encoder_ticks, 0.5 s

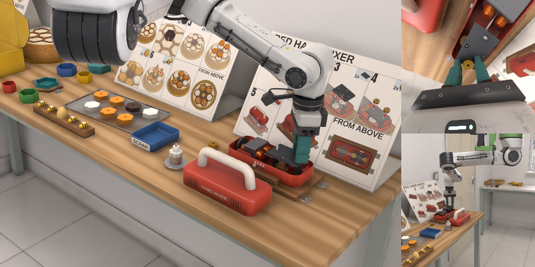R joints -32 88 115 109 100 67 149, 818 -106 86, 0 0 -100, 74 67 0, 32. Torso joints 532. Base. Camera -162 -635 722, 67 57 -48, 66 -75 3
1678,3051,3356,3286,3188,2809,3745,32,532,0,0,2048

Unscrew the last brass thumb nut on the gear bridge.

1678,3051,3356,3286,3188,2809,3745,0,532,0,0,2048
